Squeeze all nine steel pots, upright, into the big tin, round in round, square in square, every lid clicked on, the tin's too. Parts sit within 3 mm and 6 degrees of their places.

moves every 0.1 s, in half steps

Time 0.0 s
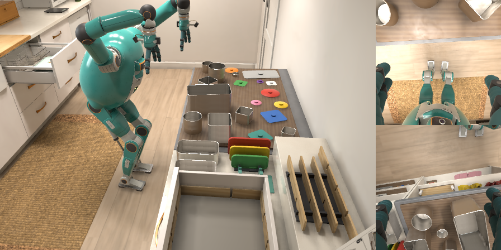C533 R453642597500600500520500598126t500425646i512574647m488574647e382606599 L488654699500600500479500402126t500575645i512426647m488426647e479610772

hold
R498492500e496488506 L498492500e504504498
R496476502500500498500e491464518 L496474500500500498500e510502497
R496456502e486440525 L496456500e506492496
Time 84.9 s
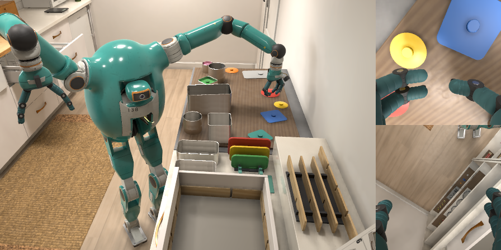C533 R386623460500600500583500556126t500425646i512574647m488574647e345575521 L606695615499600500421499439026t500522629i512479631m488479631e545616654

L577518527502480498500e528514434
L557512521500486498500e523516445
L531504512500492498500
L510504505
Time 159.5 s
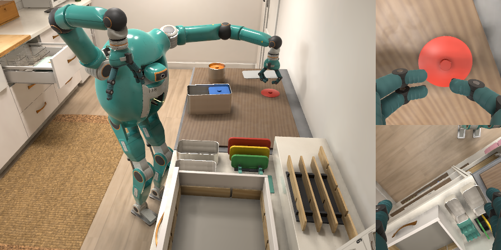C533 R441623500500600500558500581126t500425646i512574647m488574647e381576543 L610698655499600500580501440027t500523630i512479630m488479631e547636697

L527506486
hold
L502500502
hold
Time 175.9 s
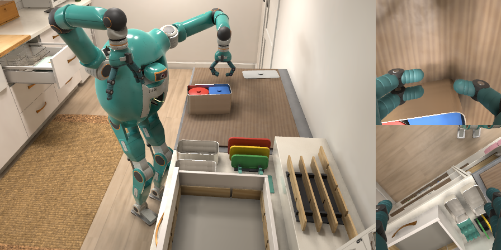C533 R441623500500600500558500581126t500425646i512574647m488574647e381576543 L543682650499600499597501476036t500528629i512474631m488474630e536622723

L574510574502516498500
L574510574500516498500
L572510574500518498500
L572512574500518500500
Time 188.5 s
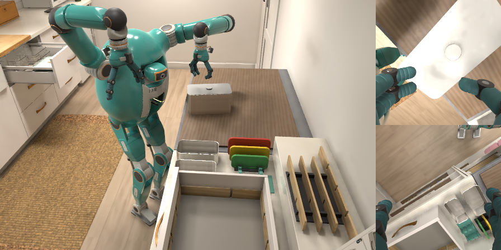C533 R441623500500600500558500581126t500425646i512574647m488574647e381576543 L509665616502600501567499426060t500537637i512461641m488460641e547620680

L434446506500518502500
L448456505500514502500
L462468504500510502500t500504502
L480484501500506502500t500500499
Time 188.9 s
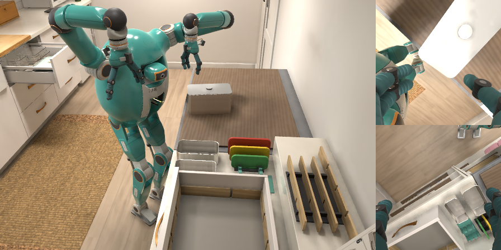C533 R441623500500600500558500581126t500425646i512574647m488574647e381576543 L499657617501600500559499419071t500545645i512457645m488457645e545614674

Lt500500499
L500500500
hold
hold
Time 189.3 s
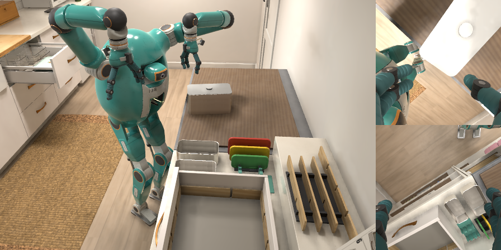C533 R441623500500600500558500581126t500425646i512574647m488574647e381576543 L499656617501600500559500419070t500544644i512457645m488457645e544613673

hold
hold
hold
hold
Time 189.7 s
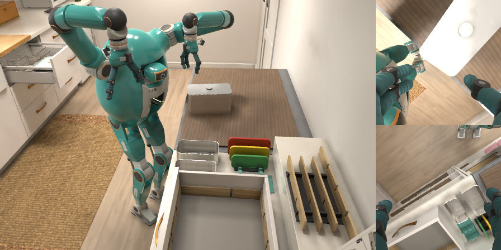C533 R441623500500600500558500581126t500425646i512574647m488574647e381576543 L499656617501600500559500419070t500544644i512457645m488457645e544613673

done
